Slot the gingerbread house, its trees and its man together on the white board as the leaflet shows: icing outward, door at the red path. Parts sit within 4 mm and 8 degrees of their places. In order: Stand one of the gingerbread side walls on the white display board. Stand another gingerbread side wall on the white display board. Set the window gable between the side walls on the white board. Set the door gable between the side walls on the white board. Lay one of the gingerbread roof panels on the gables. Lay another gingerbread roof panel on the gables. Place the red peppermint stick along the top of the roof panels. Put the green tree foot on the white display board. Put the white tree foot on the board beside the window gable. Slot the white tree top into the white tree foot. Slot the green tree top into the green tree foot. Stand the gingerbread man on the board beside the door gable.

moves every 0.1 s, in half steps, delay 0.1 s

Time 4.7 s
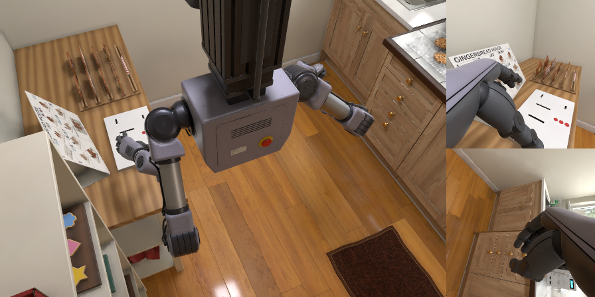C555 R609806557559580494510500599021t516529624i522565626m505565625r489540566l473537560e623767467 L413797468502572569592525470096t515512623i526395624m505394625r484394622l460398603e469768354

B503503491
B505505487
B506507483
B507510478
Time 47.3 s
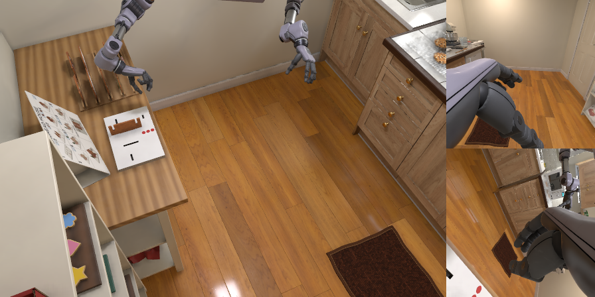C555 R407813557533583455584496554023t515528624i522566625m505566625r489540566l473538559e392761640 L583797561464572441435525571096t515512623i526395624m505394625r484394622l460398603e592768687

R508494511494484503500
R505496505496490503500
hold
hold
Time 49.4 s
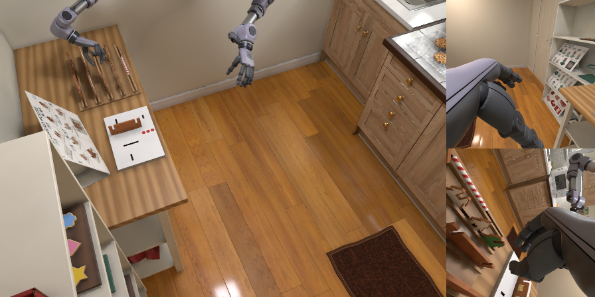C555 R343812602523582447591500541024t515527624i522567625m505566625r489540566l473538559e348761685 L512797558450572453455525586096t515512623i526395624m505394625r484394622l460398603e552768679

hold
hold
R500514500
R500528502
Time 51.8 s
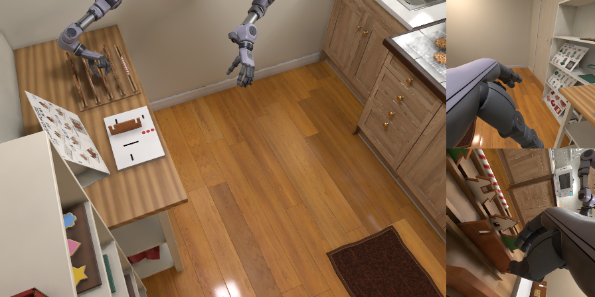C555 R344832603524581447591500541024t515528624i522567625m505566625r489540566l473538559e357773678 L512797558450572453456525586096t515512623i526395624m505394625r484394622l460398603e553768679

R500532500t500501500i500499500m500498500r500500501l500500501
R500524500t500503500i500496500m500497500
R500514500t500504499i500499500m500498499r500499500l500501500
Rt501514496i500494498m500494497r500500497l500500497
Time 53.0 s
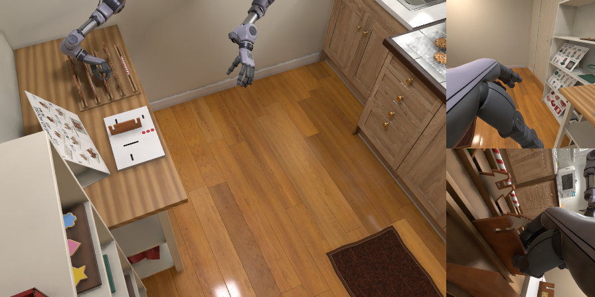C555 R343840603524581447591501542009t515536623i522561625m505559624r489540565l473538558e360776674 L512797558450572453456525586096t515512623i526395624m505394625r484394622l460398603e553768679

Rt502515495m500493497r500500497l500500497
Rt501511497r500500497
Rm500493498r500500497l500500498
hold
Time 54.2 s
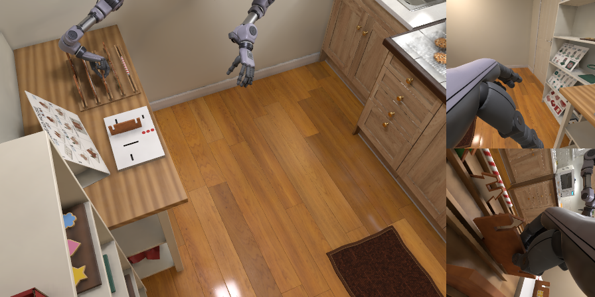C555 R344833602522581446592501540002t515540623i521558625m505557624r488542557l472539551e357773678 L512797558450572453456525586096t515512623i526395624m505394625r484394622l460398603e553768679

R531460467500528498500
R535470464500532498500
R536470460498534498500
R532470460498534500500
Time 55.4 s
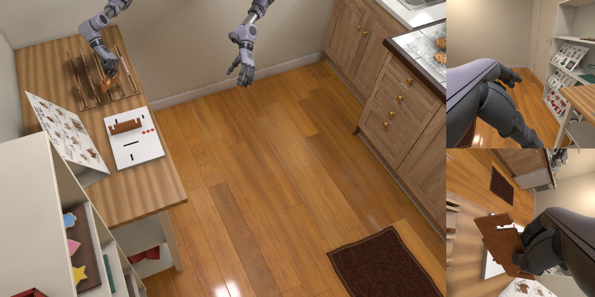C555 R363811578483582445595500470002t515540623i521557625m505556625r488543556l472540550e369780685 L512797559450572452455525586096t515512623i526395624m505394625r484394622l460398603e552768679

R532470460500534500500
R531474465500532502500
R529476467500528502500
R520482474500520500500
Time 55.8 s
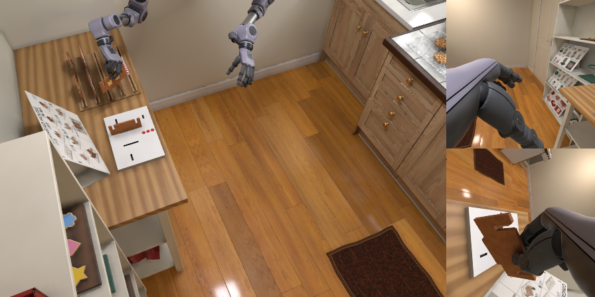C555 R369804569470581451585500448002t515540623i521557625m505556625r488543556l472540550e390792673 L512797558450572452455526586096t515512623i526395624m505394625r484394622l460398603e552768679

R514486484500514500500
R507492493
hold
hold
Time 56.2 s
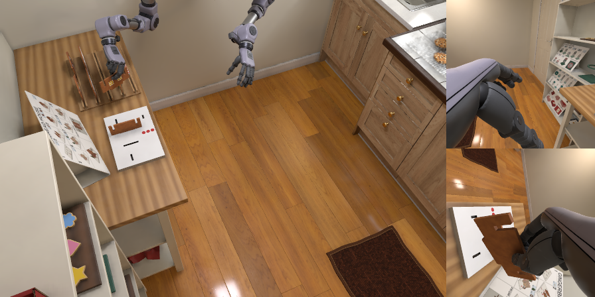C555 R372801565465582454579500438002t515540623i521557625m505556625r488543556l472540550e402795664 L512797558450572452455526586096t515512623i526395624m505394625r484394622l460398603e552768679

hold
hold
hold
B501502499
B504507496
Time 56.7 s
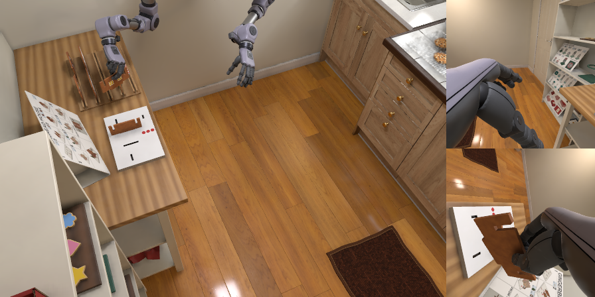C555 R372801566464581454579500439002t515540623i521557625m505556625r488543556l472540550e402795664 L512797558450572453456525586096t515512623i526395624m505394625r484394622l460398603e553768679

B508514491
B512520486
B516527481
R500500498 B521533477
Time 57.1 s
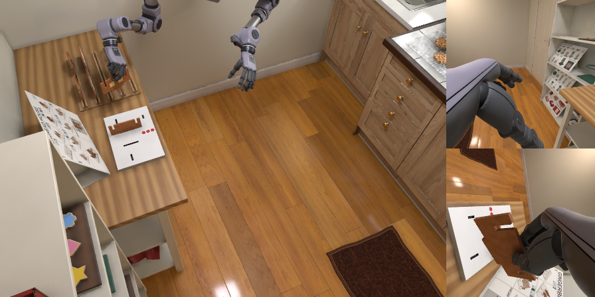C555 R374801562463581456576500435002t515540623i521557625m505556625r488543556l472540550e408795659 L514798549448572455459525588096t515512623i526395624m505394625r484394622l460398603e560768667

B524538474
B527544470
B530547467
B533552464
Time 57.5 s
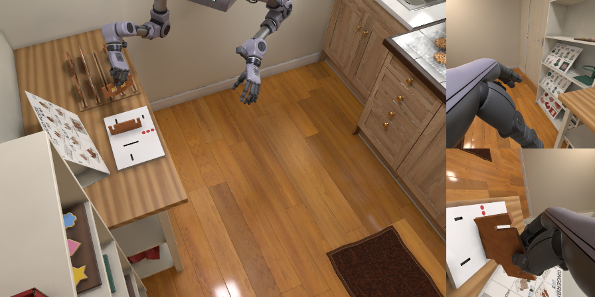C555 R379801553459582459570500429002t515540623i521557625m505556625r488543556l472540550e421795646 L517798527444572460467525591096t515512623i526395624m505394625r484394622l460398603e573768641

B535554462
B536557460
B537557460
B537557460
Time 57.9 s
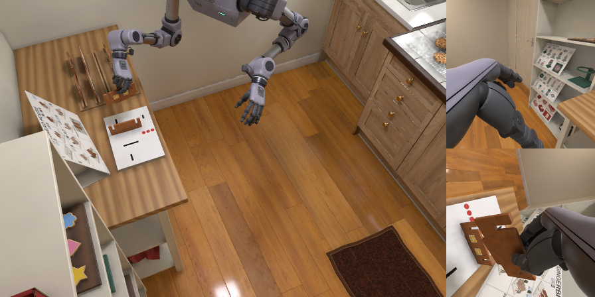C555 R383801541455581464562500422002t515540623i521557625m505556625r488543556l472540550e433795632 L518797502440572466477526594096t515512623i526395624m505394625r484394622l460398603e584768614

B538559458
B536557460
B535555462
B533552464
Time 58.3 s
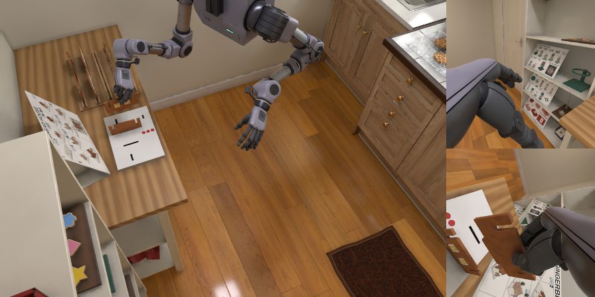C555 R387801528451581470552500415002t515540623i521557625m505556625r488543556l472540550e448795612 L515797471436572473489526596096t515512623i526395624m505394625r484394622l460398603e595768574

B532550464
B529546468
B526542471
B522536475
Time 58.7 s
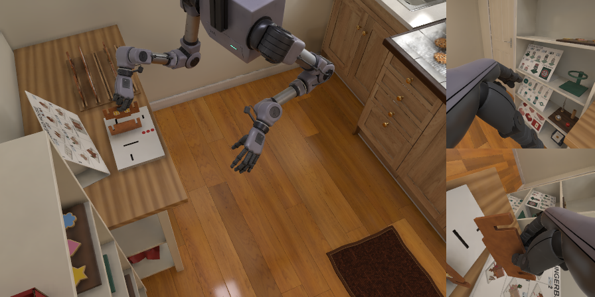C555 R388801516448581475543500410002t515540623i521557625m505556625r488543556l472540550e458795593 L510797447434572480499525597096t515512623i526395624m505394625r484394622l460398603e600768539

Rt499512495 B519530479
B515524483
B511518488
B506511493
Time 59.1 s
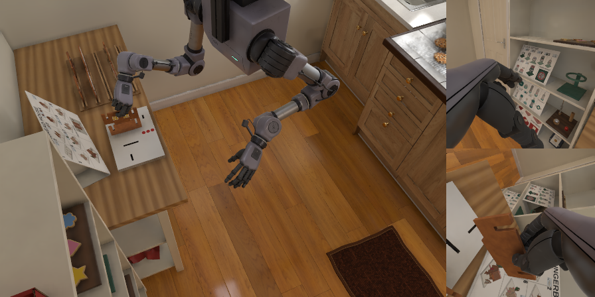C555 R388801509446581478537500407002t515539623i521557625m505556625r488543556l472540550e463795580 L505797433433572484505525597096t515512623i526395624m505394625r484394622l460398603e601768518

hold
hold
hold
hold
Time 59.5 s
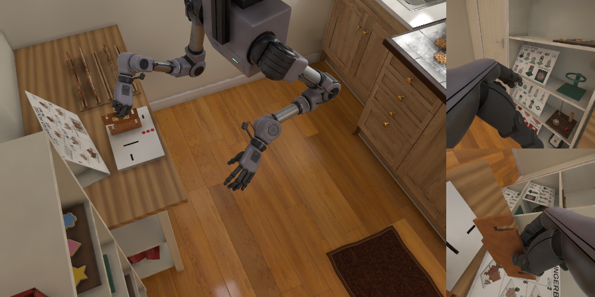C555 R388801509446582479536500407002t515539623i521557625m505556625r488543556l472540550e464795578 L505797431432572485506525597096t515512623i526395624m505394625r484394622l460398603e602768514

hold
R502518500500496500500
R504538497500494500500
R506558497500490498500
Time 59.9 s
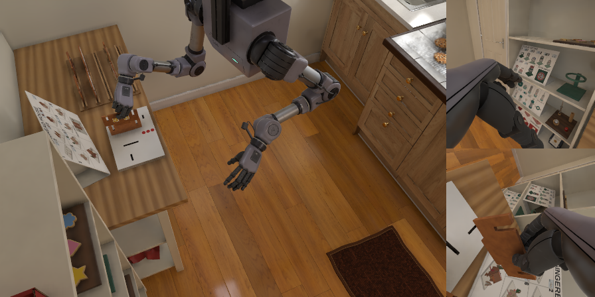C555 R389804508447582478538500408002t515539623i521557625m505556625r488543556l472540550e465795578 L505797431432572485506525597096t515512623i526395624m505394625r484394622l460398603e601768514

R508572497498488498500t501512496m500492496
R506580499498490500500
R506580499500492500500
R502578498
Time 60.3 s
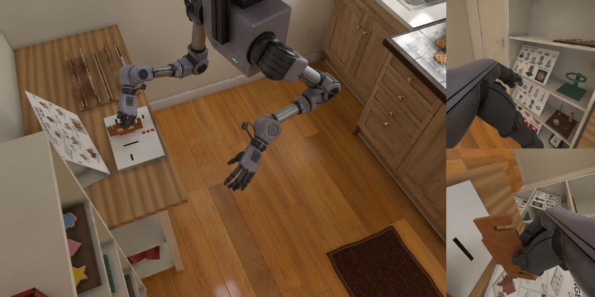C555 R390820507449582473545499411002t515539623i521557625m505556625r488543556l472540550e468795582 L505797431433572485506525597096t515512623i526395624m505394625r484394622l460398603e601768513

R500570500
R502558502
R502540500
R500522500
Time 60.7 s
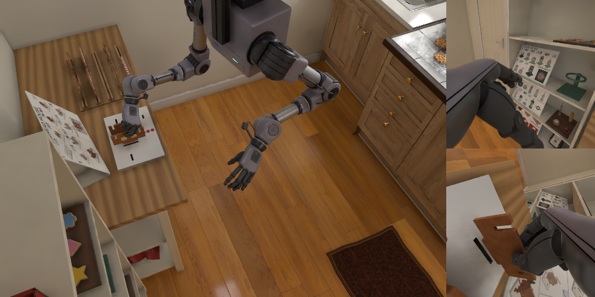C555 R390834507450582473546499411002t515539623i521557625m505556625r488543556l472540550e470795582 L505797431433572485506525597096t515512623i526395624m505394625r484394622l460398603e601768513

hold
hold
hold
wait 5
R498504502
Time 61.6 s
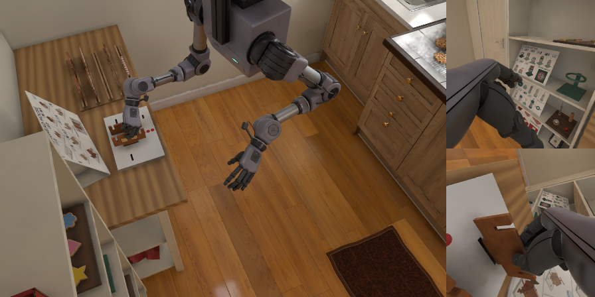C555 R390836507449582473546499411002t515539623i521557625m505556625r488543556l472540550e470795581 L505797431432572485506525597096t515512623i526395624m505394625r484394622l460398603e601768513

R498508502500498500500
R498512500
R500512498
R500512500
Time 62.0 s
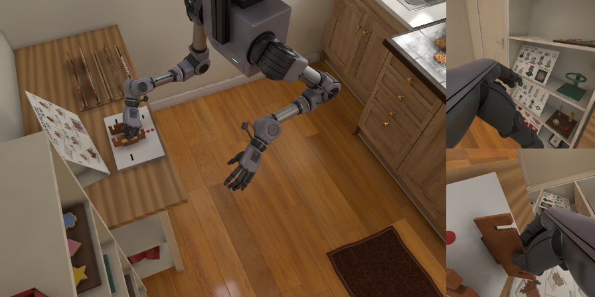C555 R390838508450582472547499412002t515539623i521557625m505556625r488543556l472540550e470795582 L505797431432572485506525597096t515512623i526395624m505394625r484394622l460398603e602768513

R500510502
R500506500
hold
hold
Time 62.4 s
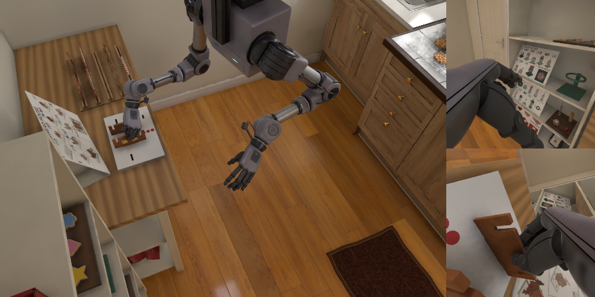C555 R390840508450582472547499412002t515539623i521557625m505556625r488543556l472540550e470795582 L505797431432572485506525597096t515512623i526395624m505394625r484394622l460398603e601768513

hold
Rt500506498i500497499m500496498
Rt499500500i500499500m500499500
Rt500499500i500501500m500501500
Ri500501500
Rt500500499i500501500m500501500
Rt500499500i500502500m500501500
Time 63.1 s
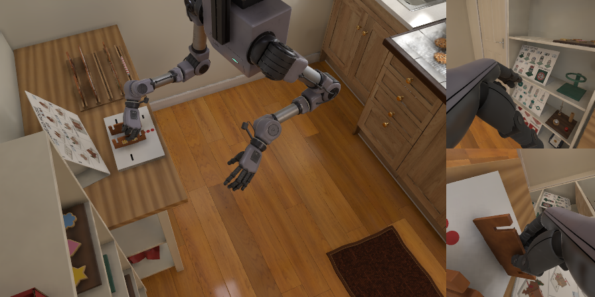C555 R390840508450582472547499412006t515537624i521559625m505557625r488543556l472540550e470795581 L505797431432572485506525597096t515512623i526395624m505394625r484394622l460398603e601768513

Rt500495500i500505500m500505500
Rt500494501m500506500r500498505l500499504
Rr500497506l501498506
Rt500497500r500497507l501498506
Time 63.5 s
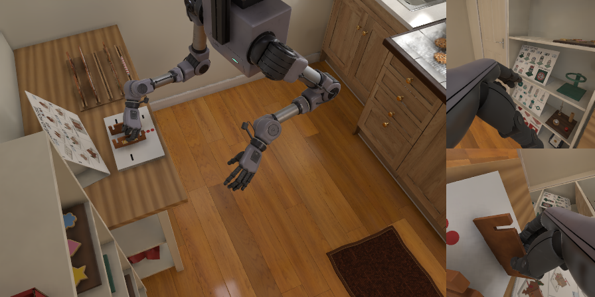C555 R390840508450582472547499412015t515533624i522563625m505562625r488541558l472539552e470795581 L505797431432572485506525597096t515512623i526395624m505394625r484394622l460398603e601768513

Rt500498500r500499506l500499504
Rl500499503
hold
Rl500500502
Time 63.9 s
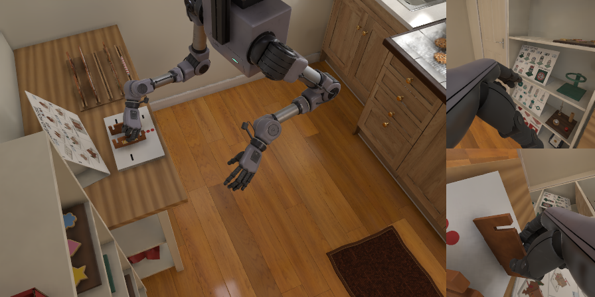C555 R390840508450582472547499412018t515530624i522564625m505564625r489540565l473537558e470795581 L505797431432572485506525597096t515512623i526395624m505394625r484394622l460398603e601768513

R500490500
R500474500
R500452500
R498430500
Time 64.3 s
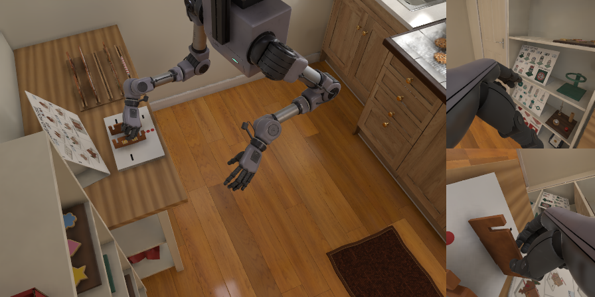C555 R390836508450582472547499412019t515530624i522564625m505564625r489540566l473538560e470795582 L505797431432572485506525597096t515512623i526395624m505394625r484394622l460398603e601768513

R486434514502508500500
R463452536502522500500
R448474553502532500500t500499500i500501500m500501500
R443486558500534502500
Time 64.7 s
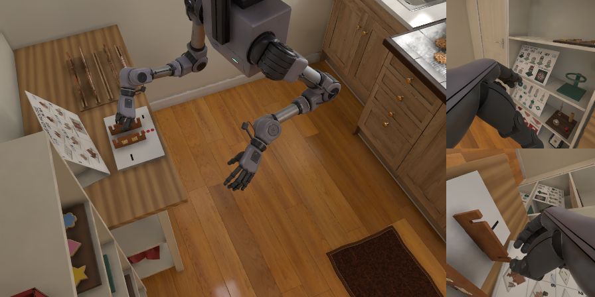C555 R385823513447582479537500407019t515530624i522564625m505564625r489540566l473538560e467795586 L505797431432572485506525597096t515512623i526395624m505394625r484394622l460398603e602768513

R444490556500536502500
R445492558500536502500
R443492558502536502500
R441490560502536502500
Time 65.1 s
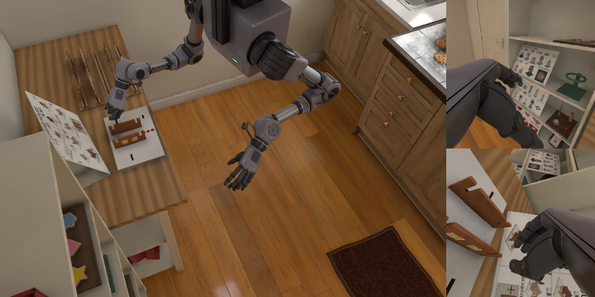C555 R372821527443582494510500401020t515529624i522564625m505565625r489540566l473538560e462792596 L505797431432572485506525597096t515512623i526395624m505394625r484394622l460398603e602768513

R442490556501536504500
R441492558503536504500
R441490558502536502500t500499500i500501500
R440490556500536502500
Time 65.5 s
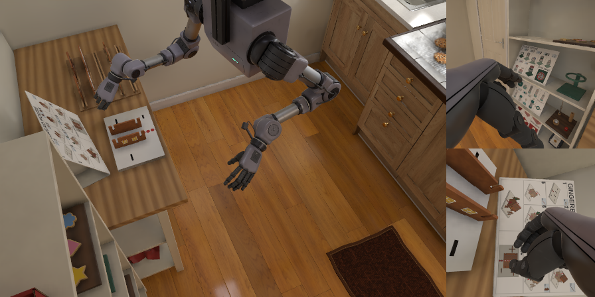C555 R359819540443581511483501401020t515529624i522565625m505565625r489540566l473538560e456789602 L505797431432572485506525597096t515512623i526395624m505394625r484394622l460398603e602768513

R442492556502536502500
R442492556502536502500
R440490556503536504500m500501500
R441490558503536504500
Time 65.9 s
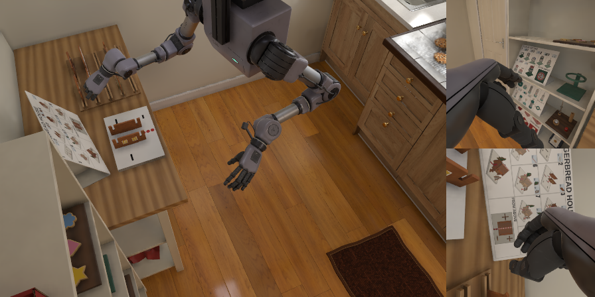C555 R346817554448581527457502410022t515528624i522565625m505565625r489540566l473538560e449785605 L505797431432572485506525597096t515512623i526395624m505394625r484394622l460398603e602768513

R441490558502536502500
R441492558502536502500
R439492559502536502500t500499500i500501500
R440492556502536502500
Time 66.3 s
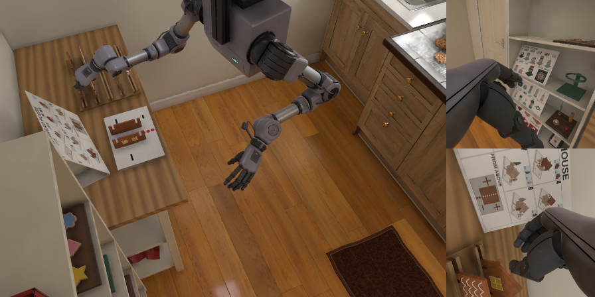C555 R333815567456580541434502425022t515528624i522565625m505565625r489540566l473538560e441782604 L505797431432572485506525597096t515512623i526395624m505394625r484394622l460398603e602768513

R439490559502536502500
R439490559502536502500
R441492558504536501500m500501500
R448494551502532502500
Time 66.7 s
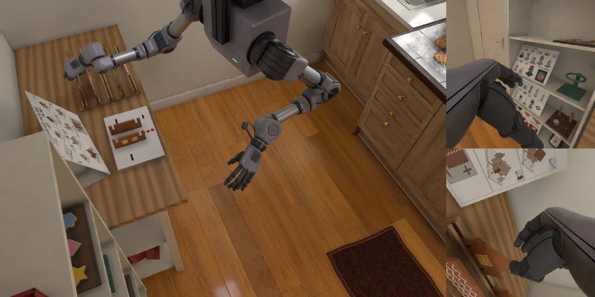C555 R320812581468579552416502446023t515528624i522566625m505566625r489540566l473538560e432779599 L505797431432572485506525597096t515512623i526395624m505394625r484394622l460398603e601768513

R461502537502524502500
R477518522502514502500
R493524507
R500516500
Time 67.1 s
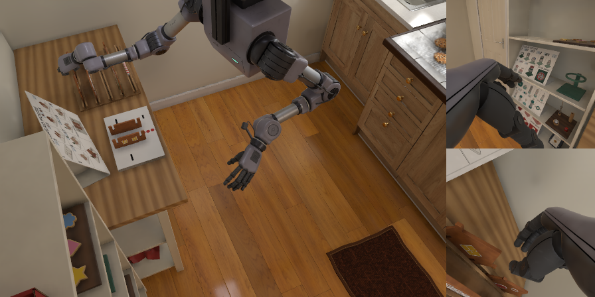C555 R313814589476579557409501459024t515528624i522566625m505566625r489540566l473538560e424775592 L505797431432572485506525597096t515512623i526395624m505394625r484394622l460398603e601768514

hold
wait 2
R500500500
R500502500
R500512500
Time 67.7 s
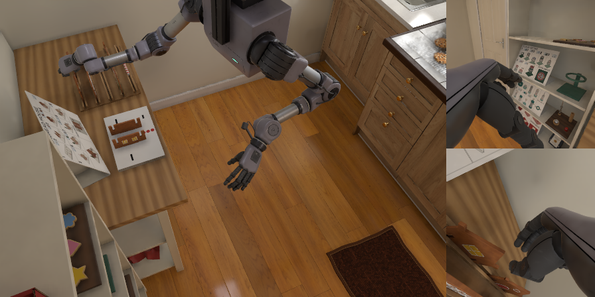C555 R313815589476579557409501459024t515528624i522566625m505566625r489540566l473538560e424776592 L505797431432572485506525597096t515512623i526395624m505394625r484394622l460398603e601768513

R500522500t500501500i500499500m500498500
R500532500t500502500
R500536502t501507499i500497500m500496499r500501498l500500498
R502540502t500501500i500498500m500498500r500500501l500499500
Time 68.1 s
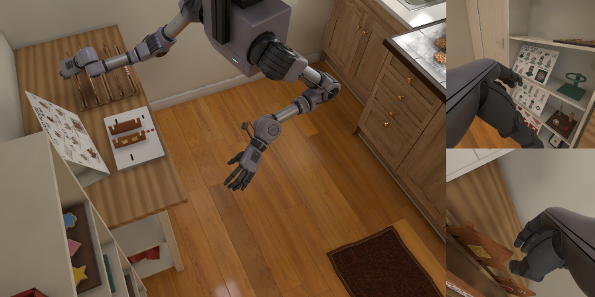C555 R313821589476579557409501459021t515529624i522566625m505565625r489540566l473538560e425776590 L505797431432572485506525597096t515512623i526395624m505394625r484394622l460398603e601768513

R502540500498500502500t500501500i500499500m500499500r500500501l500499500
R500532498t500505499i500497499m500497499r500500499l500500499
R500522500t500501500i500498500m500499500r500500501l500501500
R500512500t500502500m500499500r500500501
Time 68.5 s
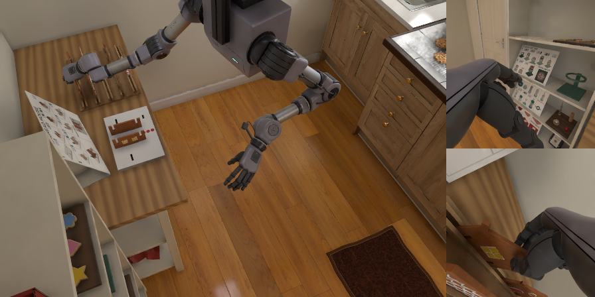C555 R313828589475579556409500459014t515533623i522563625m505562624r489540565l473537559e425777587 L505797431433572485506525597096t515512623i526395624m505394625r484394622l460398603e601768513

Rt501506498i500496499m500496499r500500498l500500499
R500500500t500497500i500501500m500501500r500501500l500500501
Rt500503500i500498500m500498500r500500499l500500499
Rt499496502i500502501m500502501r500500502l500500501
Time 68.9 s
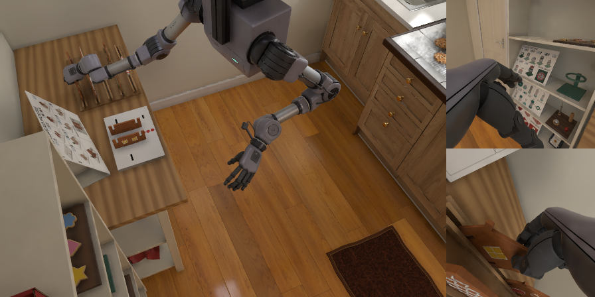C555 R313829589475579556409500459012t515534623i522561625m505561624r489541565l473538559e425777587 L505797431432572485506525597096t515512623i526395624m505394625r484394622l460398603e601768513

Rt500500501i500499500m500499500r500499500
Rt500497501i500501501m500501501r500500501
Rt500502500i500497500m500497500
Rt500504500i500496500m500496500
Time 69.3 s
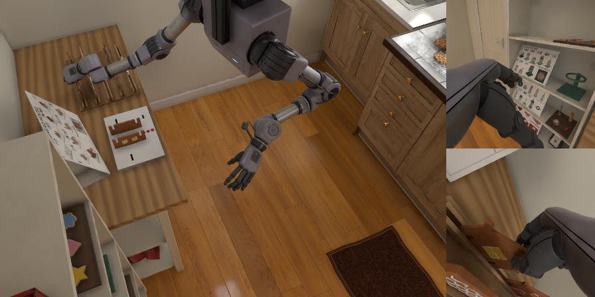C555 R313829589475579556409500459013t515533624i522561626m505561625r489540566l473538559e425777587 L505797431432572485506525597096t515512623i526395624m505394625r484394622l460398603e601768513

Ri499494500m500495500
Rt500504500i500495500m500496500
Rt500502500i499495500m500495500
Rt500502499i500498499m500499499
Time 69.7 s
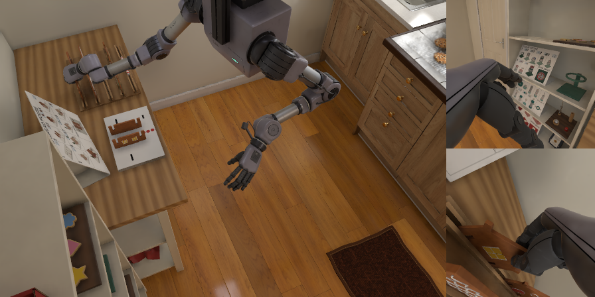C555 R313829589475579556409500459005t515536625i521556626m505556625r489540566l473538559e425777587 L505797431432572485506525597096t515512623i526395624m505394625r484394622l460398603e602768513

Rt501509497i500496498m500497498r500500498l500500499
Rt502516494i499494497m500495497r500500497l500500497
Rt502518494i499492497m500493497
Rt502516494i499491497r500500497
Rr500500497l500500498
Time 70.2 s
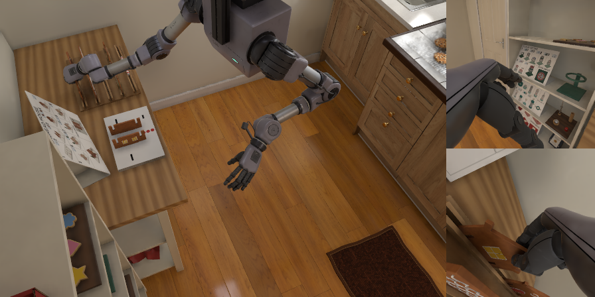C555 R313829589475579556409500459002t515538624i521555625m505555625r489540563l473538557e425777587 L505797431432572485506525597096t515512623i526395624m505394625r484394622l460398603e602768513

Rl500500498
R500494500m500493496r500500497l500500498
R500478500l500501498
R500460500500498500500
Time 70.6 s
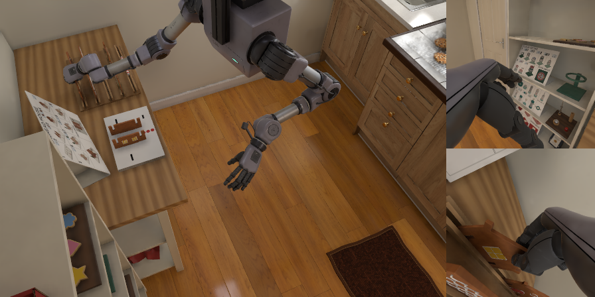C555 R313828589475579556409500459002t515538624i521555625m505555625r489540560l473538554e425777587 L505797431432572485506525597096t515512623i526395624m505394625r484394622l460398603e601768513

R505450495500492500500m500493497r500501497l500501498
R511450490500482500500
R517464483500472498500
R521476480500466498500r500501499l500501499
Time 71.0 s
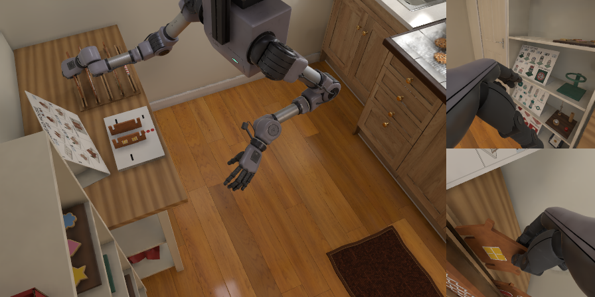C555 R315818587469579554413500450002t515538624i521555626m505555625r488541557l473539552e427777593 L505797431432572485506525597096t515512623i526395624m505394625r484394622l460398603e602768513

R523482480500464500500
R523482478500464500500
R521482478498464500500
R521482478498464500500
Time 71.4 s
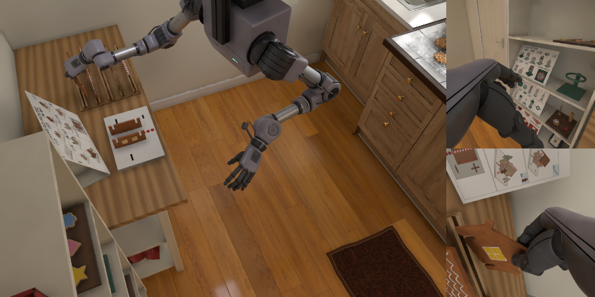C555 R319814581456578544430501429002t515538624i521555626m505555625r488542556l472540552e432776605 L505797431432572485506525597096t515512623i526395624m505394625r484394622l460398603e602768513

R521484480500464498500
R521484480500464498500
R521482480498464498500
R521482480498464498500
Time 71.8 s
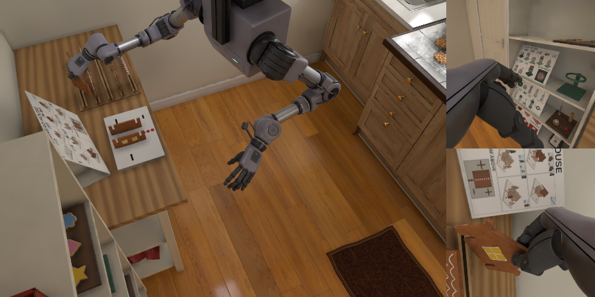C555 R324810576446579530452501412002t515538624i521555626m505555625r488542556l472540551e434772615 L505797431432572485506525597096t515512623i526395624m505394625r484394622l460398603e602768513

R521482480498464500500
R521482478498462500500
R519482481500464498500
R519482481500464498500
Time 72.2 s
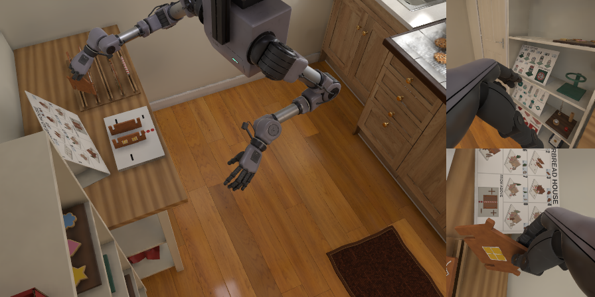C555 R328806571440579514478501402002t515538624i521555626m505555625r488542556l472540551e433764625 L505797431432572485506525597096t515512623i526395624m505394625r484394622l460398603e602768513

R519482481498464498500
R519482481498464498500
R519482481500462500500
R517482481500464500500
